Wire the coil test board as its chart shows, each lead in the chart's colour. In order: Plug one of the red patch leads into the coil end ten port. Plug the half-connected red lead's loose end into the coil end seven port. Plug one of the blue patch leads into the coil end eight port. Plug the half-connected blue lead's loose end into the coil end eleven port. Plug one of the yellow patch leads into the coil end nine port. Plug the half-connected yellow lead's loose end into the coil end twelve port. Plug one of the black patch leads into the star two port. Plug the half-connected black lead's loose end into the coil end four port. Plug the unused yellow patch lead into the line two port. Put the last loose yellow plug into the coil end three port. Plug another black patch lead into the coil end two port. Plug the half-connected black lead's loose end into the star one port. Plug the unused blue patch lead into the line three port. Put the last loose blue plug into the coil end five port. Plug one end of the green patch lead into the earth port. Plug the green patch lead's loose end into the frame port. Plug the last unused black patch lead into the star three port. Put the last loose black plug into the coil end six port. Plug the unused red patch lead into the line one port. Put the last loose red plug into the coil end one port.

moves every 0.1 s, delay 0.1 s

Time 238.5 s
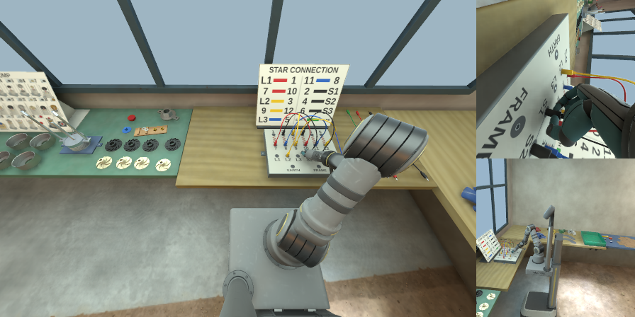C556 R582653363525572565407499537001t512530589i515548592m505538553e561553299 E500557

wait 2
R502505501
R502501501
R502499501
R502498501
hold
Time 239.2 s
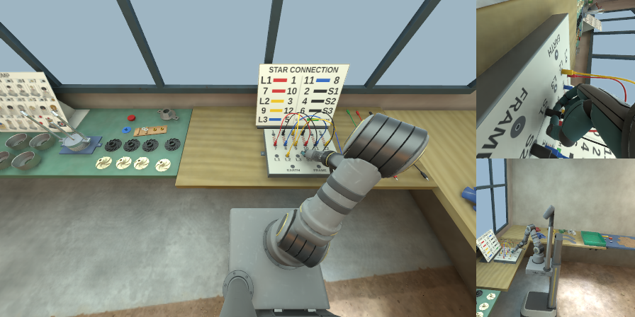C556 R582652362525572565407499537001t512530589i515548592m505538553e560552298 E500557

Rt505519489i505479484
hold
R502500500
hold
Ri505479485
Rt503513493i503486490m500499502
R502499499t502501500i501499497m500500505
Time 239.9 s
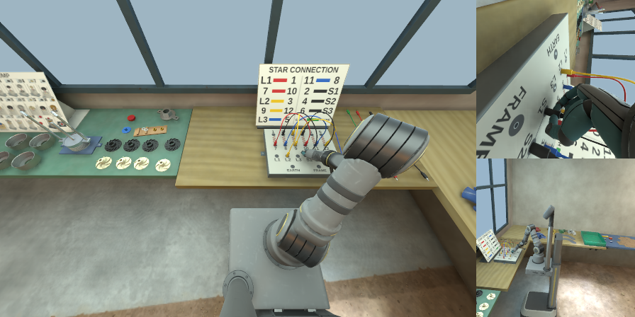C556 R582652362525572565407500537001t513530589i515548592m505538553e560552297 E500557

R501499499t501493501i499508499m500498507
R501498499t500490502i498510499m500499507
R500499499t500490502i498509499m500500506
R500499499t500496500i499505500m500501506
R499498499i500501500
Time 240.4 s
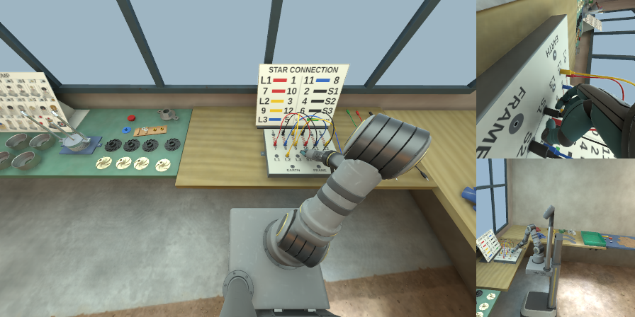C556 R582651362526572565407500537014t514520591i514558591m505536560e559552297 E500557

R498496497m500501505
R497493494i500499500
R495490491
R492488486499497500500m500500498
R488487483499494500500m500500497
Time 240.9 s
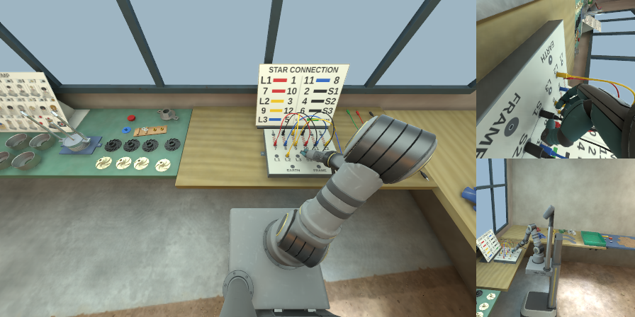C556 R581649359526572564407500537014t514521590i514558591m505537566e558550294 E500557

R482490478498487500500
R476493475496481501500
R471497470495474501500
R468498466494470501500
R469499463494468501500
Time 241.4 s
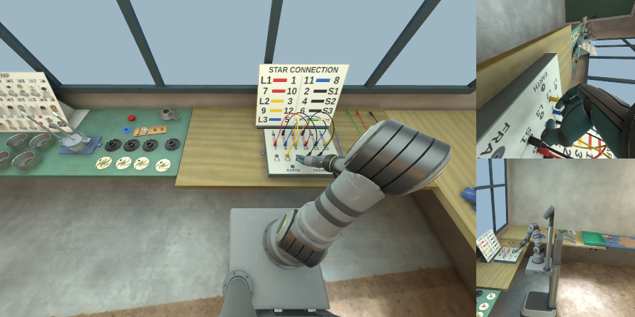C556 R571645348509575566401501513014t514521590i514558591m505537563e554547288 E500557

R472499463494468501500
R477500466495471500500
R483500471495476500500
R490501479496483500500
R495501487497490500500
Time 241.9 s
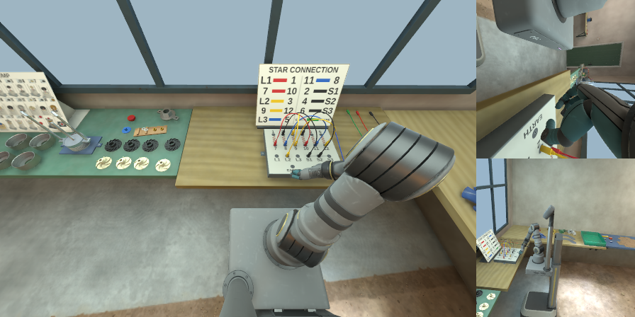C556 R560645333482580558404500471014t514521590i514558591m505537563e553546286 E500557

R498501494499495500500
R499500498
hold
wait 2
B500496500
B501489500
